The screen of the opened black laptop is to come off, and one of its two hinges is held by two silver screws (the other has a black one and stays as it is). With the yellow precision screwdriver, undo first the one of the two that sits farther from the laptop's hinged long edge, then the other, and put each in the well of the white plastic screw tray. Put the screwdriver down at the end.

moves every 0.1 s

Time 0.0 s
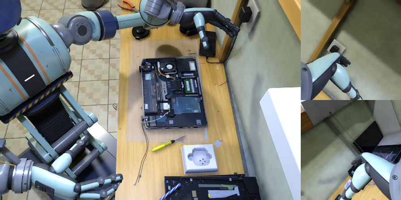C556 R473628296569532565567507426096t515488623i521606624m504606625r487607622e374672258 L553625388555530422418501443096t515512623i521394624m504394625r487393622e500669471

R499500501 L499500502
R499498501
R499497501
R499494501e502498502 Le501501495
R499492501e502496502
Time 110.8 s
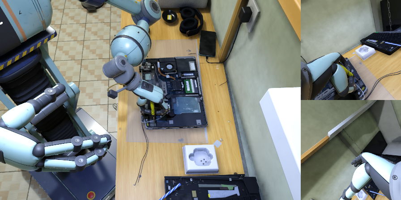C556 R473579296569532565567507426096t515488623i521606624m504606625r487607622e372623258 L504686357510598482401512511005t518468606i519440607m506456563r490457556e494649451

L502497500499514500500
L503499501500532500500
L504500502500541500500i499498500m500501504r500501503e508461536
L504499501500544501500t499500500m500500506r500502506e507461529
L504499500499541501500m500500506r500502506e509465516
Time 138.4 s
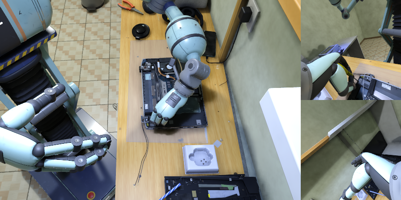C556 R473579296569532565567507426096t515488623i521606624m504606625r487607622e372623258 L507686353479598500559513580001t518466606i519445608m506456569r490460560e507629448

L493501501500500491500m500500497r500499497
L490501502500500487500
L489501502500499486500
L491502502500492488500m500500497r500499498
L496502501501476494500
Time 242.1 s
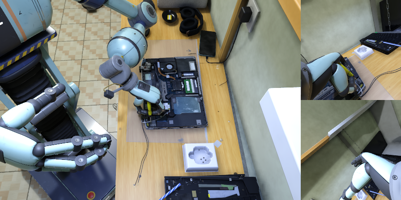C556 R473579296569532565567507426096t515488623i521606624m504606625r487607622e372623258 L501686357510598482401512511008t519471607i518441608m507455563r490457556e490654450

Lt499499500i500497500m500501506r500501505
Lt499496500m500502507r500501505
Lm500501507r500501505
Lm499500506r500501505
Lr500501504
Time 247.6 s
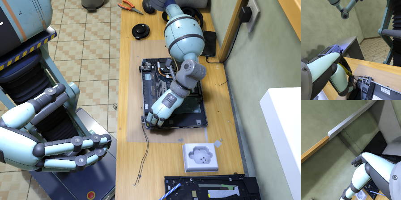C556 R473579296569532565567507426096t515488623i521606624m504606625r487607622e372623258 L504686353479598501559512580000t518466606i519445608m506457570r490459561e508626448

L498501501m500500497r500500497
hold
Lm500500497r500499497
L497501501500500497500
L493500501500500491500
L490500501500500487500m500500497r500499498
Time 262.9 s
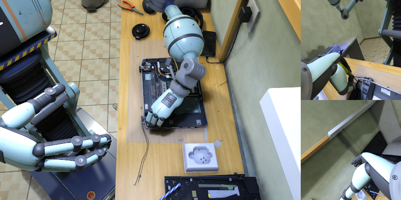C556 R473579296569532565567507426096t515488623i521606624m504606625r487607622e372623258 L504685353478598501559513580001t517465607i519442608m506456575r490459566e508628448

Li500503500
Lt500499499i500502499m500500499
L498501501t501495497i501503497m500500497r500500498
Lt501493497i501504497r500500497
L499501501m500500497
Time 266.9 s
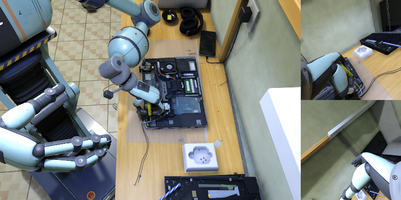C556 R473579296569532565567507426096t515488623i521606624m504606625r487607622e372623258 L501685357510598481401512511007t517469606i519440608m507455562r489457556e493651449

hold
Li499498500m500501504r500501504
Lt500500501m500502507r501502506
Lm500501508r501503507
Lm500501507r500501506
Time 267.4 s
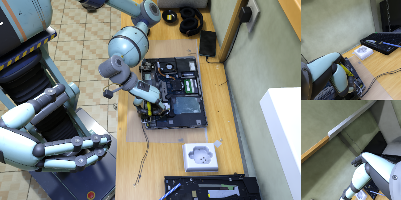C556 R473579296569532565567507426096t515488623i521606624m504606625r487607622e372623258 L501685357510598481401512511005t517468606i518438608m507457567r490459560e493651449

L500499501500499500500m500500505r500500504
L500499501500504500500m500500502r500500503
L502500501500522500500m500499502
L504500501500537500500r500500501
L504500501500543501500e509458536
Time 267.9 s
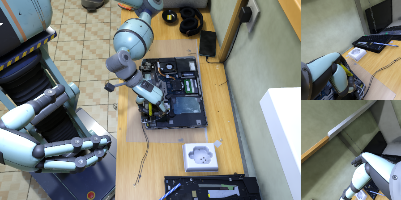C556 R473579296569531565567507426096t515488623i521606624m504606625r487607622e372623258 L502685356504598480409512539006t517468606i518438608m507456574r490460566e496641459

L504499500500543501500e508461527
L503499499499539500500
L503499499499534500500
L503499499499532501500
L502498499499528501500
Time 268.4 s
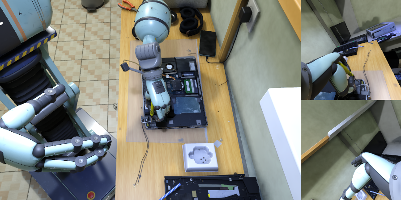C556 R473579296569532565567507426096t515488623i521606624m504606625r487607622e372623258 L503685356489598483457511590006t517468606i518438608m507456574r490460566e500623469

L502498499499525500500
L501499498499525500500
L500499497500525500500
L499498497500525500500
L498498498500526500500
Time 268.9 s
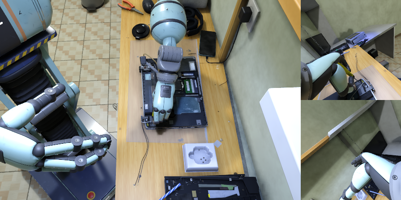C556 R473579296569532565567507426096t515488623i521606624m504606625r487607622e372623258 L505685354483598489502511599006t517468606i518438608m507456574r490460566e504620464

L498499498499527500500
L498498497499534500500e509526460
L498498496500541500500
L497499497500530500500
L498498498500512500500
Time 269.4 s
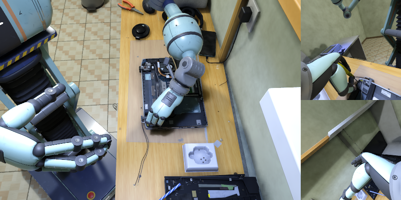C556 R473579296569532565567507426096t515488623i521606624m504606625r487607622e372623258 L504685353479598500555512583006t517468606i518438608m507456574r490460566e507628449

L499499501
hold
hold
hold
hold
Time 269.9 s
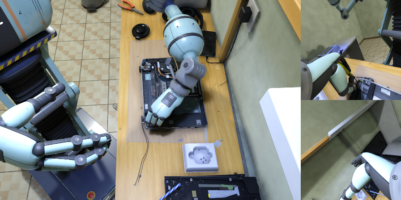C556 R473579296569532565567507426096t515488623i521606624m504606625r487607622e372623258 L504685353479598501559512580006t517468606i518438608m507456574r490460566e508628448

L499501501
hold
L498501501
L499501501t500498500i500502500
Lt500495500i501505500
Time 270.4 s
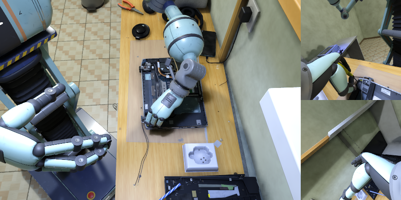C556 R473579296569532565567507426096t515488623i521606624m504606625r487607622e372623258 L504685352479598501559512580006t517468606i518438608m507456574r490460566e508628448

hold
Lt500501500i501505500
Li500505500
Li500505500
L498500501t500499499i500501499
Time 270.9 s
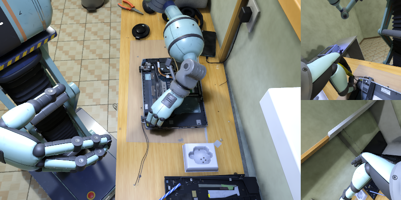C556 R473579296569532565567507426096t515488623i521606624m504606625r487607622e372623258 L504685352479598501559512580002t517468607i519445608m507456574r490460566e508628448

L498501501t500495498i500501498m500500498r500500498
L499501501t501493497i501503497m500500497r500500497
hold
Lt501494498i501505498m500500497r500500497
Lm500500497r500500497
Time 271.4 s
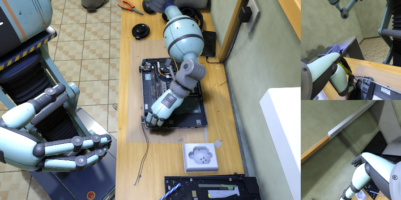C556 R473579296569532565567507426096t515488623i521606624m504606625r487607622e372623258 L504686352479598501559512580001t518466606i519445607m507456571r490460563e507628448

L498501501m500500497
Lt500494497m500500497r500500497
L498501501500500499500
L495501501500499494500m500500497r500499497
L491500502499499489500
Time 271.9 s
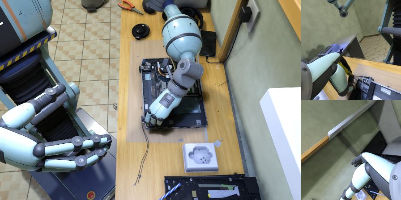C556 R473579296569532565567507426096t515488623i521606624m504606625r487607622e372623258 L503686352485599501559508580001t518466606i519445607m507456566r490459558e507628449

L489501502499500486500m500500497r500499498
L490501501500497487500
L495501501501483492500
L499502501500468497500m500499498r500499499
L500502502500461499500
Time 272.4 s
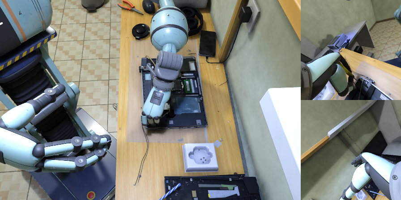C556 R473579296569532565567507426096t515488623i521606624m504606625r487607622e372623258 L501685352501600501532499595001t517466606i519445608m507455563r490458556e506624456

L500501502500460500500
L501502502499459500500
L501502502499459500500
L501501502500460500500
L501501502500460500500
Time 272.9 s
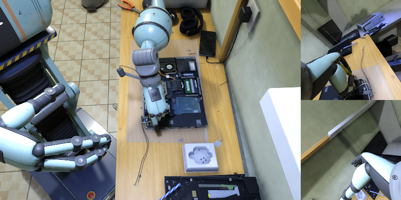C556 R473579296569532565567507426096t515488623i521606624m504606625r487607622e372623258 L502685353500600500458499591001t517466606i519444608m507455563r490458556e503628459

L500502502500459499500
L500502502500459499500
L500501503500459499500
L500501503500459499500
L500501503500460499500
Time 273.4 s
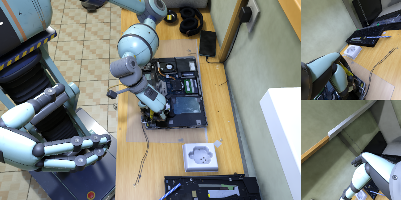C556 R473579296569532565567507426096t515488623i521606624m504606625r487607622e372623258 L503685354500600500407500536001t517466606i519444608m507455563r490458556e499645447

L499501503499465499500
L497502506494480497500
L496502508490493494500
L495502510488498493500
L496502509489500494500t501497499i501504498
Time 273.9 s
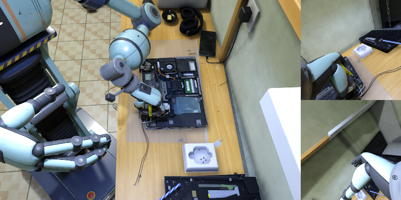C556 R473579296569532565567507426096t515488623i521606624m504606625r487607622e372623258 L501685356508599485401510511001t517465606i519444608m507455562r490458556e494651446

L497501505494500496500t500499500i500501500
Lt500501500i500499500
hold
L500501501500500500500t500501500i500499500
Lt500502500i500498500
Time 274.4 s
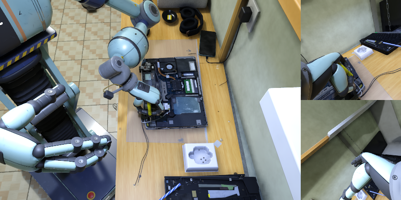C556 R473579296569532565567507426096t515488623i521606624m504606625r487607622e372623258 L501685357510598481401512511003t517467606i519443608m507455562r490458556e493651449

Lt500504500i500497500
hold
L499500501
L499498501t500499500
L499497501t500498500
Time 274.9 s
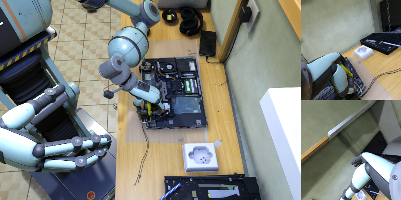C556 R473579296569532565567507426096t515488623i521606624m504606625r487607622e372623258 L501685357510598482401512511007t517470606i519440608m507455562r490458556e493651449

hold
Li499498500m500501502r500501502
Lm500501506r500501505
Li499498500r500501505
Lm500500506r500501506
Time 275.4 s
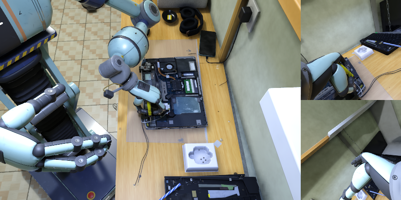C556 R473579296569532565567507426096t515488623i521606624m504606625r487607622e372623258 L501685357510598482401512511006t517469606i518438608m507456568r490459561e493651449

L499499501500499500500m499500506r500501505
L500499501500504500500r500501504
L502500500500522500500m500501503
L504500501500537500500m500500502r500500501
L504499502500543500500e510457537
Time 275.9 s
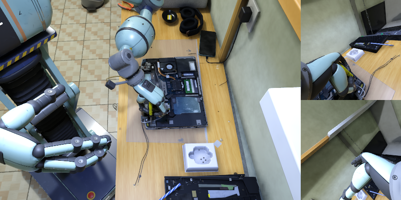C556 R473579296569532565567507426096t515488623i521606624m504606625r487607622e372623258 L502685356503598480412512546006t517469606i518438608m506457574r490460565e496642459

L504499500499543501500e508461527
L503499499499539501500
L503499498499535500500
L502499498499532500500
L502499499499528500500
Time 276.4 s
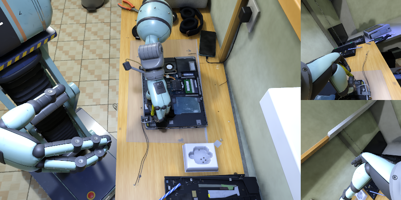C556 R473579296569532565567507426096t515488623i521606624m504606625r487607622e372623258 L504685355489598483461512592006t517469606i518438608m506456574r490460566e500623469

L502499500499525500500
L501498499500524501500
L500498498500525500500
L499499497500526500500
L498499497500526500500
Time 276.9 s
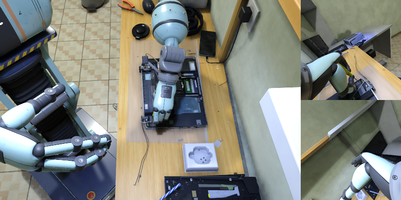C556 R473579296569532565567507426096t515488623i521606624m504606625r487607622e372623258 L505685354482598490507511599006t517469606i518438608m506456574r490460566e504620464

L498498497499527500500
L498498497499534500500e508526461
L497498496500540500500
L497499497500530501500
L499499499500512500500
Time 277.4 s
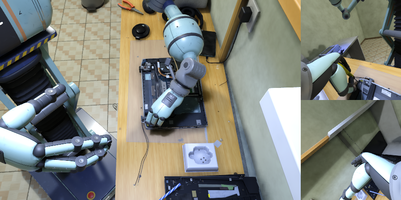C556 R473579295569532565567507426096t515488623i521606624m504606625r487607622e372623258 L504685352478598501559513580006t517469606i518438608m506456574r490460566e507628449

hold
hold
hold
hold
hold
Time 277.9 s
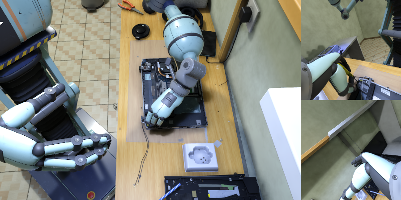C556 R473579296569532565567507426096t515488623i521606624m504606625r487607622e372623258 L504685353479598501559512580006t517469606i518438608m506456574r490460566e507628448

L499500500
L499500501
L499501502
L499501501t500499500i500501500
Lt500496500i500505500
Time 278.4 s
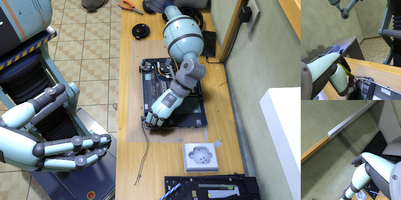C556 R473579296569532565567507426096t515488623i521606624m504606625r487607622e372623258 L504685352479598501559512580006t517469606i518438608m506456574r490460566e507629448

Lt500495500
L499500501t500500501i501505500
Lt500502500i501505500
Li500505500
Li500505500
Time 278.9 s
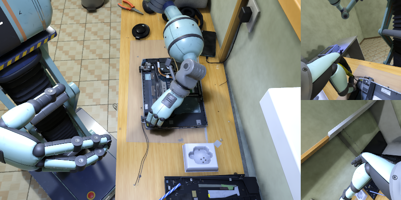C556 R473579296569532565567507426096t515488623i521606624m504606625r487607622e372623258 L504685352479598501559512580003t517469607i519445609m506456574r490460566e507629448

Lt500497499i500501499
L499500501t501494498i501502497m500500498r500500498
L499501501t501492497i501504496m500500497r500500497
Lt501494497
Lt501494497i501506497m500500497r500500497
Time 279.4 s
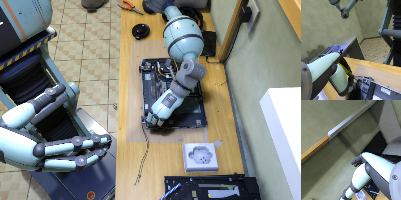C556 R473579296569532565567507426096t515488623i521606624m504606625r487607622e372623258 L504686352479598501559512580000t518466606i519445608m506456571r490460563e507629448

Lm500500497r500500497
L498501501m500500497
Lm500500497r500499497
hold
Lm500500497r500499497
L495501501500500495500
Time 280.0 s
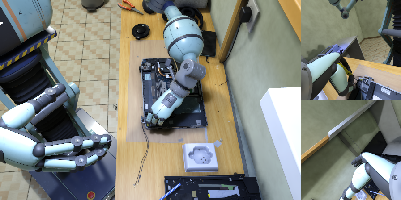C556 R473579296569532565567507426096t515488623i521606624m504606625r487607622e372623258 L504686352479598501559512580000t518466606i519445608m506456567r490459558e507629448

L491501501500500489500m500500497r500499498
L489501502499500486500
L489501502499499486500
L493502501501486491500t500494498m500499498r500499499
L498502501501470497500
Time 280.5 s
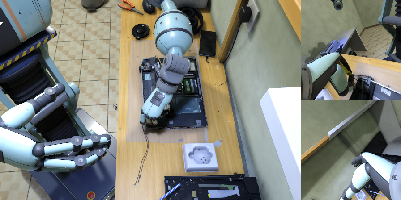C556 R473579296569532565567507426096t515488623i521606624m504606625r487607622e372623258 L501685352500600500553500585001t518466606i519445608m506456564r490458556e507626453

L500502502500462500500
L500502502500460500500
L500501502500460500500
L500502502499460500500
L501502502499459500500
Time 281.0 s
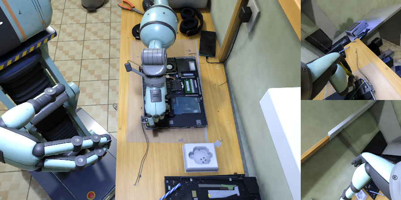C556 R473579296569532565567507426096t515488623i521606624m504606625r487607622e372623258 L502685353500600500483500599001t517466606i519445608m506455562r490457555e503626460

L500502502500459500500
L500502502500460499500
L500501503500460499500
L500501503500459500500
L500502502500459500500
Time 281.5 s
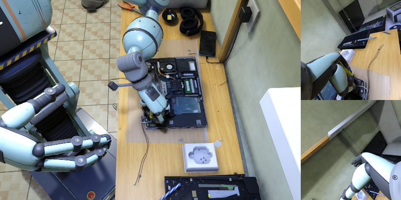C556 R473579296569532565567507426096t515488623i521606624m504606625r487607622e372623258 L503685353499600500420500560001t517466606i519445608m506455562r490457555e500641451

L499502503500459499500
L499501504499462499500
L497501505495477497500
L496502507491492495500
L495502510488498493500
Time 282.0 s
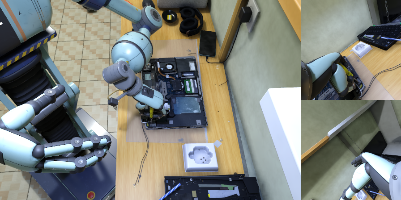C556 R473579295569531565567507426096t515488623i521606624m504606625r487607622e372623258 L502685355503600493401504513001t517466606i519445608m506455562r490457555e494652443

L495503510488499493500t501496498i501505498
L496502506493500496500t500499499i500502499
Lt500501500i500499500
hold
Lt500501500i500499500
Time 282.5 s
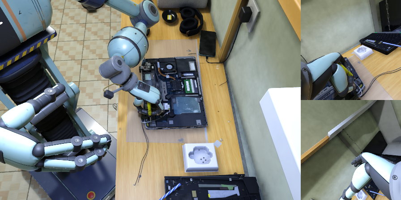C556 R473579296569532565567507426096t515488623i521606624m504606625r487607622e372623258 L501685357510598481401512511002t517467606i519444608m506455562r490457555e492651450

Lt500502500i500499500
Lt500504501i500497500
Lt500505501i500496500
L499500501t500502500
L499498501t500499500
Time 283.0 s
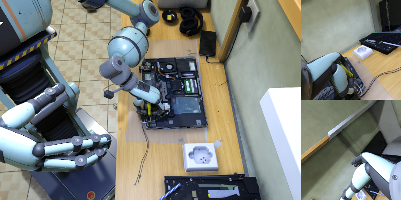C556 R473579296569532565567507426096t515488623i521606624m504606625r487607622e372623258 L501685357510598482401512511009t517472607i519440608m506455562r490457555e492651450

L499497501t500497499
hold
Li499499500m500501502r500501502
Lm500501506r500501505
Lr500503506
